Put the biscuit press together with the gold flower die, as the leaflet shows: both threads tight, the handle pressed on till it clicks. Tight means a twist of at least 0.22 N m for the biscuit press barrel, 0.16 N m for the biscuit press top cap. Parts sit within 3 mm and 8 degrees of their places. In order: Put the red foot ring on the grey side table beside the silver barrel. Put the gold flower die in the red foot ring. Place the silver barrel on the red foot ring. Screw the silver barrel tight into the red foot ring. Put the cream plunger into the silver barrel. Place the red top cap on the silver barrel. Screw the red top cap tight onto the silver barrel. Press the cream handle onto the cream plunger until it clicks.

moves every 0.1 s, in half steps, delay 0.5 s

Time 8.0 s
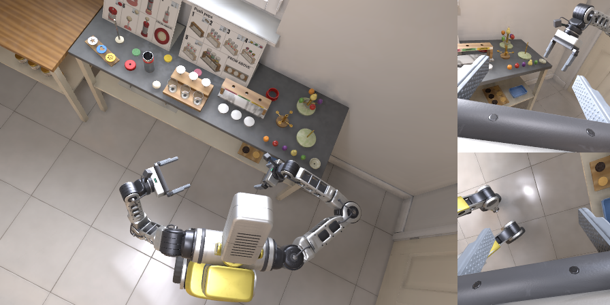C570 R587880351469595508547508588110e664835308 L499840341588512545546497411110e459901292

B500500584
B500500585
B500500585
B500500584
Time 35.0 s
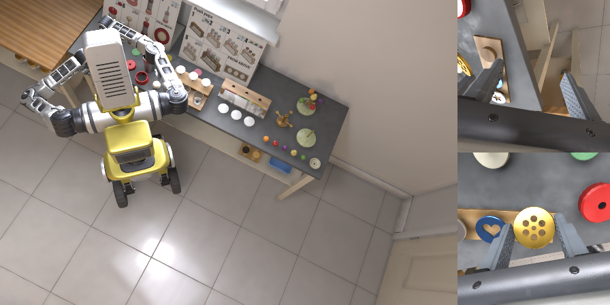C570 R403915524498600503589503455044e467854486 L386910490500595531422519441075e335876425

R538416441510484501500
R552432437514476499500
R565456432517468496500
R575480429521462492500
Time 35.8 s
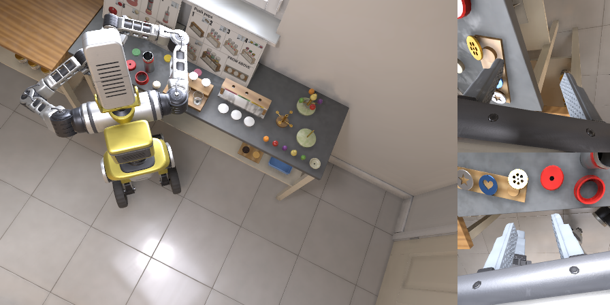C570 R418878501492598517596512474046e492841492 L386910490500595531422519441075e335876425

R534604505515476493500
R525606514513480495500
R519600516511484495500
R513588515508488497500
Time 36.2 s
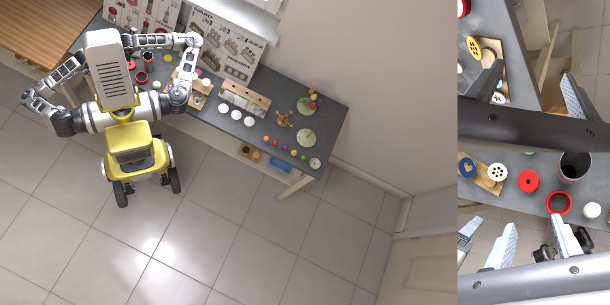C570 R432883491492595530600508502046e504842491 L386910490500595531422519441075e335876425

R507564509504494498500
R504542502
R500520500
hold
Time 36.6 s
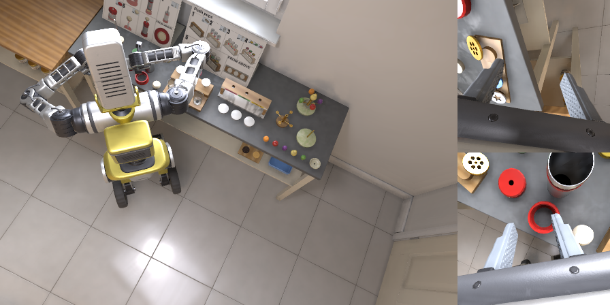C570 R439905492490592539598502520046e514851487 L386910490500595531422519441075e335876425

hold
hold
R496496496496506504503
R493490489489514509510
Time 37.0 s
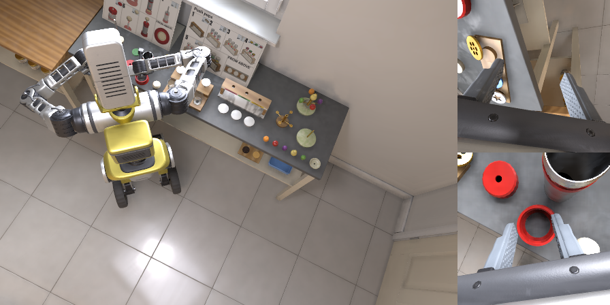C570 R440918494490591541597500524046e516858485 L386910490500595531422519441075e335876425

R486482481480524516500e502496500
R480476476470536523508e502494500
R471476487463544527500
R463482504459548526506
R457490524458550522500
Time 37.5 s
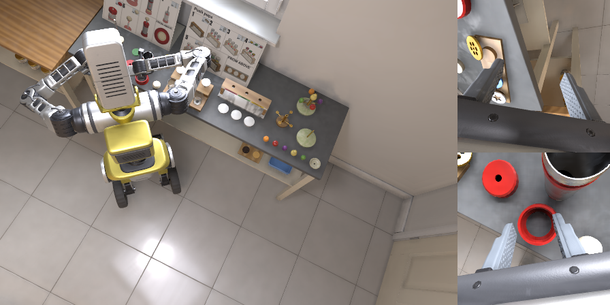C570 R439917493489591539598503521056e516859485 L386910490500595531422519441075e335876425

R452496541456550520504
R448504561454548516500
R444510575454546514500
R446516583459542510500
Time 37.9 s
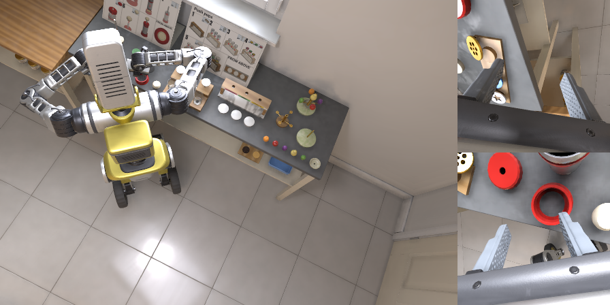C570 R434912490481596519596522486070e516859484 L386910490500595531422519441075e335876425

R449520587465536507500
R456518582472530503500
R463518571476524500504
R468516561480520500500
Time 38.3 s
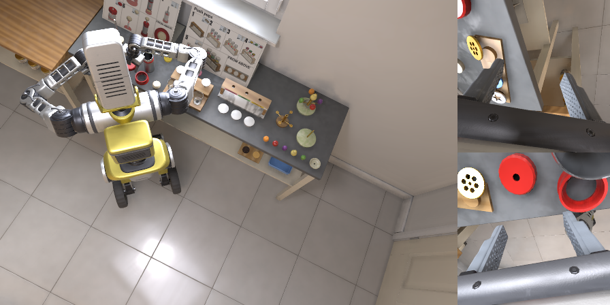C570 R422913502472596494581520445074e507862486 L386910490500595531422519441075e335876425

R475512548486514501500
R485508533492508499497
R494504518498504498500
hold
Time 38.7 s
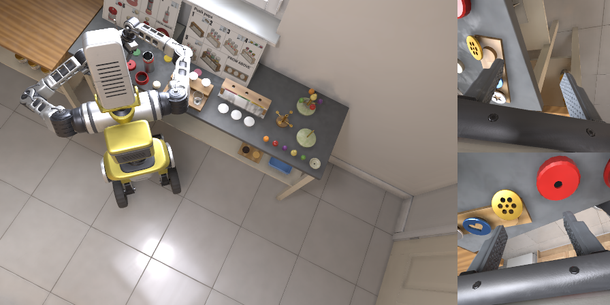C570 R412916519466592478565506425075e488863488 L386910490500595531422519441075e335876425

hold
hold
hold
R496510496
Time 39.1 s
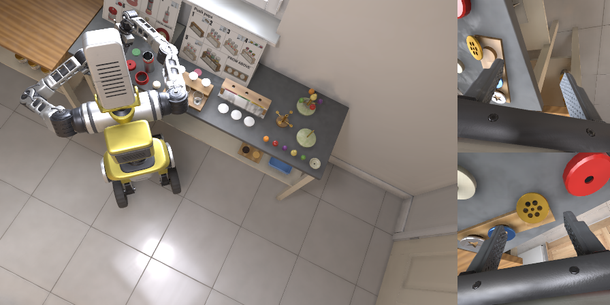C570 R408918526465590473560499420075e476861487 L386910490500595531422519441075e335876425

R493522493500500500495
R489534489
R487542487500500500496
R485540488
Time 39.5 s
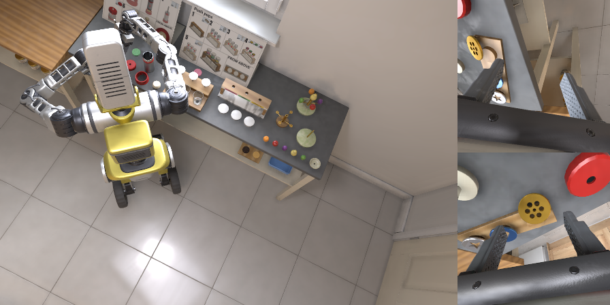C570 R409918526465590474559500419075e475860487 L386910490500595531422519441075e335876425

R485534490
R491526493
R494518495
hold
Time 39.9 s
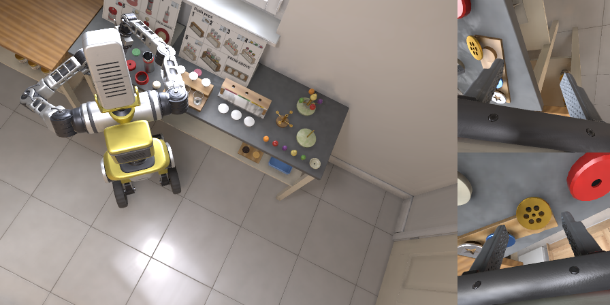C570 R407924524465590474559500420066e474862486 L386910490500595531422519441075e335876425

R498502500
hold
R498500500500500500482
hold
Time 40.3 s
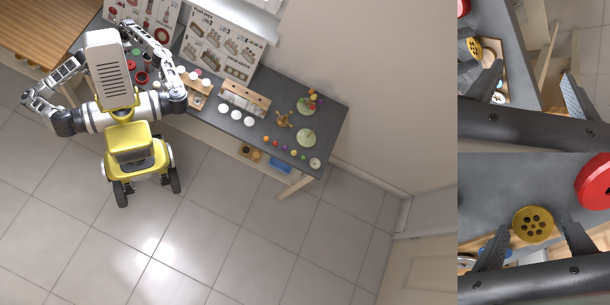C570 R404930523465590474559500419066e470865484 L386910490500595531422519441075e335876425

hold
hold
hold
R500500500500500500493
R500500500500500500504
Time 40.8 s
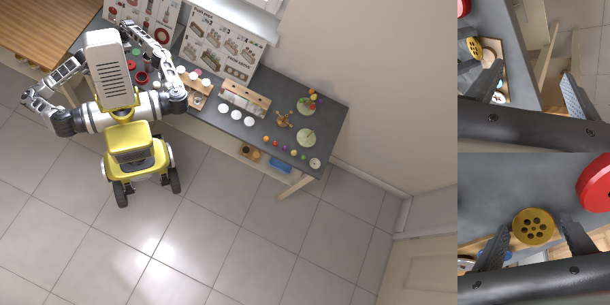C570 R404931522465590474559500419054e469865483 L386910490500595531422519441075e335876425

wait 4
R500486500
R502470498
R507452491502498500500
R514444479504494498500
R526452458506490497500
R538470437508486497500
R548480422511482495500
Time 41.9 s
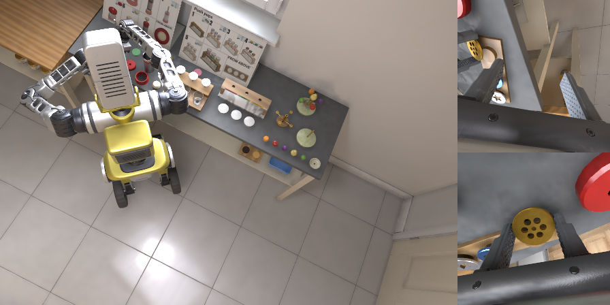C570 R404929522465590474559500420052e471864484 L386910490500595531422519441075e335876425

R555478413513478493500
R561480410517472492500
R569486412519468490500
R576492423522460484500
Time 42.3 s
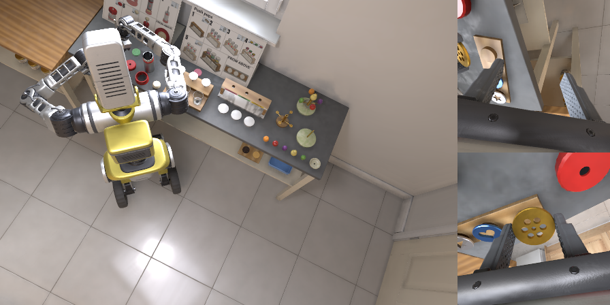C570 R408919516468592477563502423052e487864487 L386910490500595531422519441075e335876425

R580496442526452480500
R573500475524448478500
R561506516520448476500
R541514532514460479500
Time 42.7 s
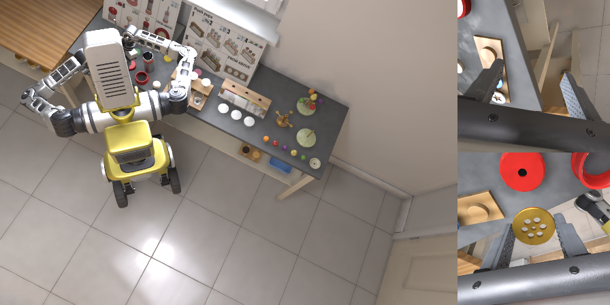C570 R419915501474595482574507433052e501863487 L386910490500595531422519441075e335876425

R520524522
R505522507502494496500
R500512500
hold
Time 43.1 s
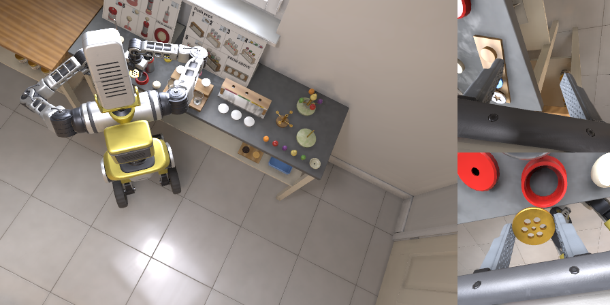C570 R436914489493600495594505466052e512859486 L386910490500595531422519441075e335876425

hold
R500508500
R500518500
R500524500
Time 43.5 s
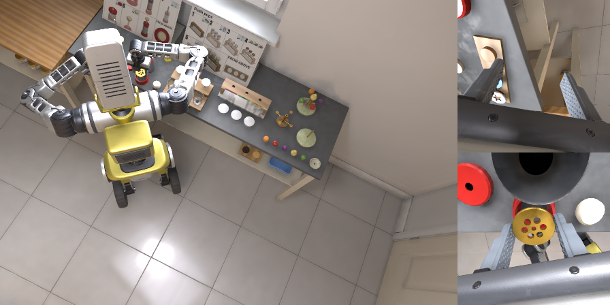C570 R440918493500600500598500479052e512859486 L386910490500595531422519441075e335876425

R500526500
R500522498
R500518498
R500512500
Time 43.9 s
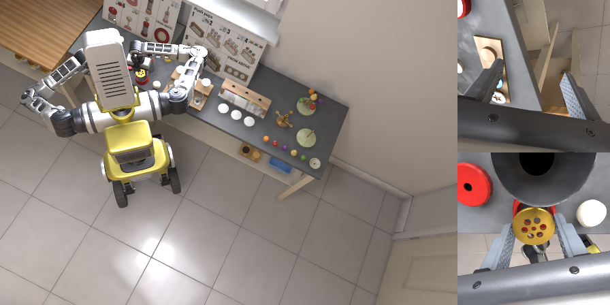C570 R440919493501600500598499480052e512859486 L386910490500595531422519441075e335876425

R500510502
hold
R500502500500500502514
hold
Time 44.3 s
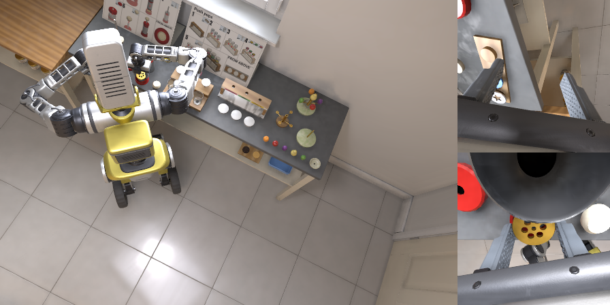C570 R440925493500600500598499480052e511862485 L386910490500595531422519441075e335876425

hold
hold
hold
hold
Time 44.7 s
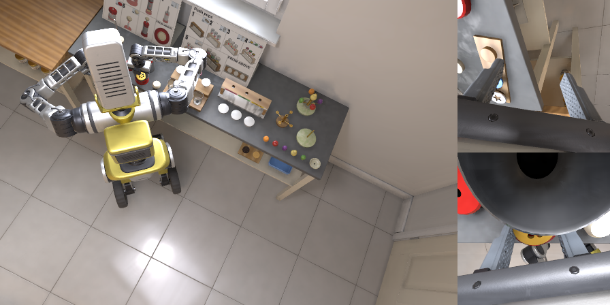C570 R440926493500600500598500480057e511862485 L386910490500595531422519441075e335876425

hold
hold
R500488500500500498504 L508502499501494494504
R500470500 L518506500504486484503
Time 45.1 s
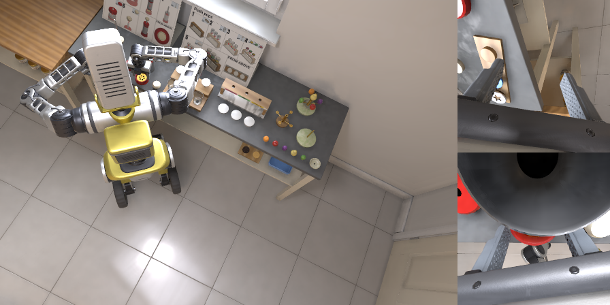C570 R440926493500600500598500480066e512863485 L386910490500595531422519441075e335876425

R500442500500498500500 L534512497507474471500
R502418502500496500503 L549516497506464458500e513544467
R502398502500492500500 L557518496505458450500e520552460
R502390504500484500500 L561518496503454446505
R505396511500460500500 L561518496500456444500
R510410517500436500504 L561518496498458443500
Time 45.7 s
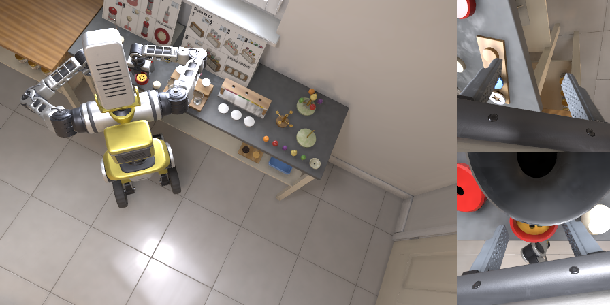C570 R440923493500600500598500480070e511861485 L388911490504595532426524438078e335878424

R512440523500422500500 L560518498496460443500
R512468525500414500500 L561516496492462441503
R514490525500412500500 L559516496488464439500
R514498525500412500503 L559516496486466438500
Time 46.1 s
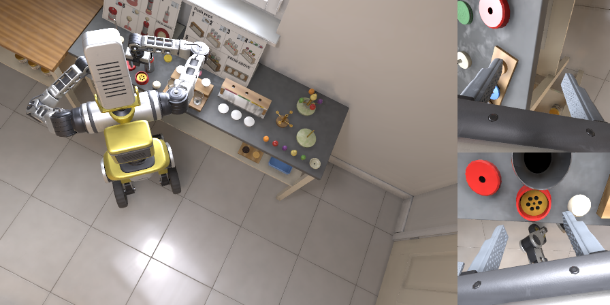C570 R441900494500600500599500490073e513850488 L401915489528587541466549420083e340890414

R514502525500412500500 L559516494484468438500e557542447
R514506525500410498500 L559516494482472440500e559536450
R514510523500410500500 L555514495480476442500
R512514525500412500500 L551512495479480444500
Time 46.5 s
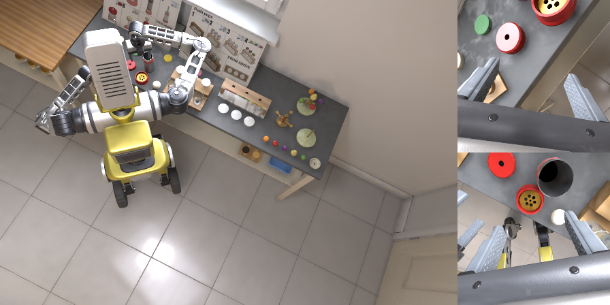C570 R443889499500600500588500547077e514845488 L414918489549572549513550414086e348900403

R512520523500416500500 L539508496484486458500
R510522521502424500500 L522506498491492473500
R508518517502444500500 L510502499
R505512511500464500500
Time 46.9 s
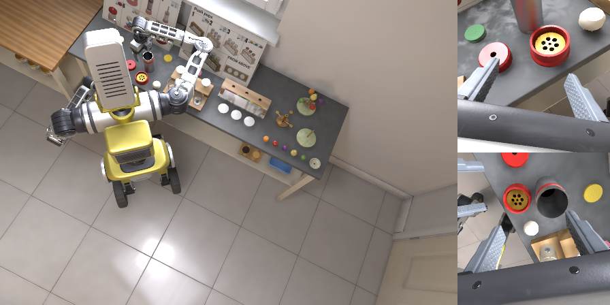C570 R446889504500600500542500591080e516845487 L426922488566552554550524417086e360907393

R502506504500482500500 L502498500500500500500
L500500500
hold
hold
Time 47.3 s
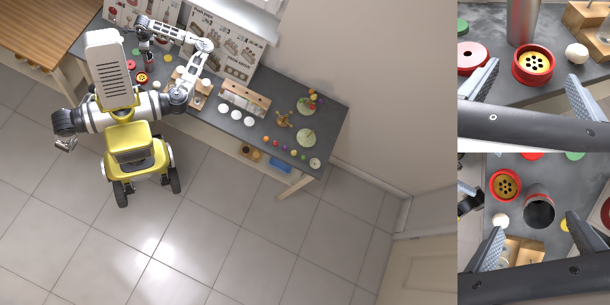C570 R448893509500600500485500599080e517846487 L433924487573538556561500421086e365909390

R502510500
R502524500
R502542500
R500554500500500500495e502518496
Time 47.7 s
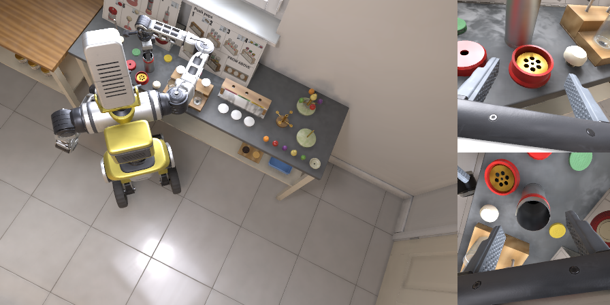C570 R449895510500600500473500596080e517846487 L433923487574538556561500421086e365909390

R502556498e502516496
R500548498500500500489
R500536500
R500524500
R500512500
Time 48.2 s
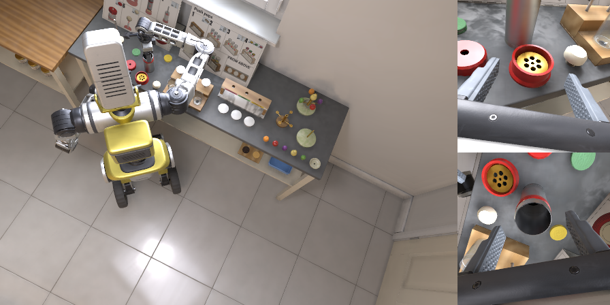C570 R449901510500600500474500596080e517849486 L433924487574538556561500421086e365909390

hold
hold
R500498500500500500475
hold
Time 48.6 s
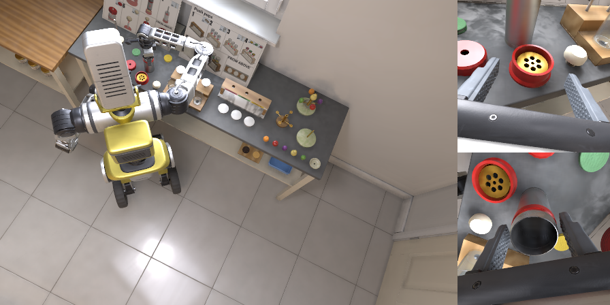C570 R449910510500600500474500596065e517852486 L433924487574538556561500421086e365909390

hold
hold
R500500500
hold
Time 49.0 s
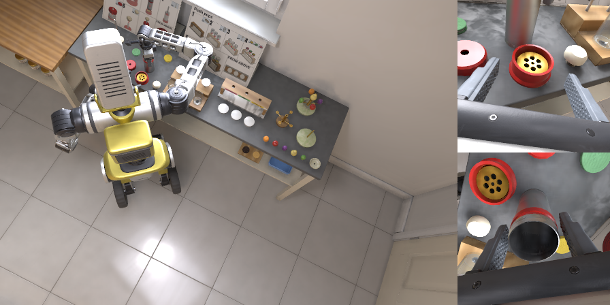C570 R449911510500600500473500596063e517852486 L433924487574538556561500421086e365909390

hold
R500486500
R500472500500496500500
R498456496500478500500
R495448489500458500500
R491456485500436500500
R490472483500422500500
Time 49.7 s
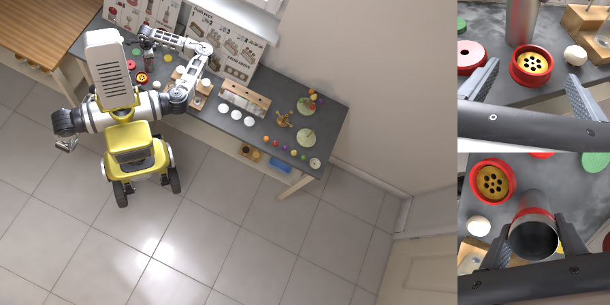C570 R449910510500600500473500596053e517852486 L433924487574538556561500421086e365909390

R490482483500414500500
R490484481498414500500
R490486481498414500500
R490488481500414500500
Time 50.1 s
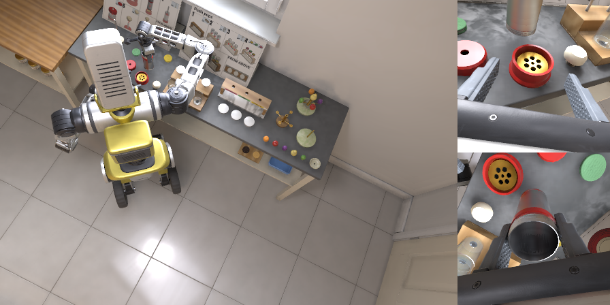C570 R448901508500600500447500585053e517848486 L433924487574538556561500421086e365909390

R490490481500414500500
R490490481500414500500
R490492483500414500500
R490496481500414500500
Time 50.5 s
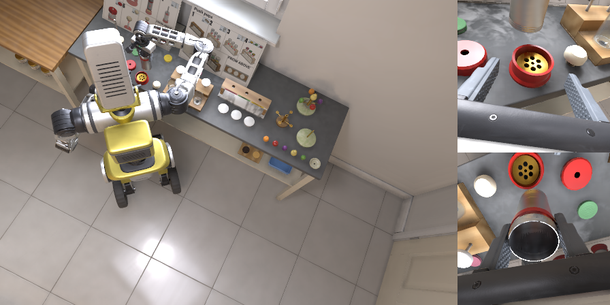C570 R446898504500600500407500537053e516846487 L433924487574538556561500421086e365909390

R490498481500414500500
R490500481500412500500
R490502483500412500500e494490503
R492504483500414500500
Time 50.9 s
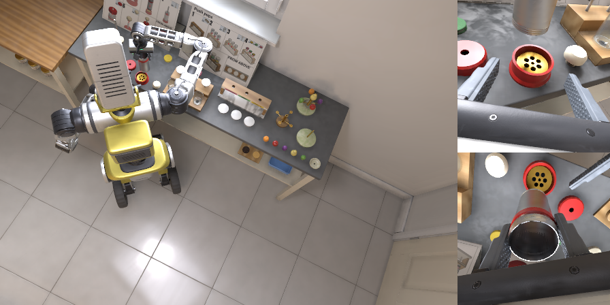C570 R444896500500600500403500474053e515845488 L433924487574538556561500421086e365909390

R492508483500420500500
R492514483500430500500
R495520491500456500500
R498524498500482500500
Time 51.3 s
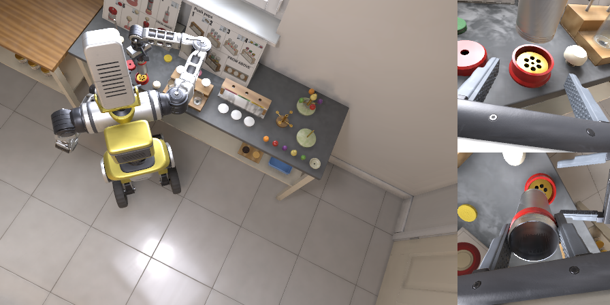C570 R442896496500600500439500421053e514844488 L433924487574538556561500421086e365909390

R500518498
hold
hold
hold
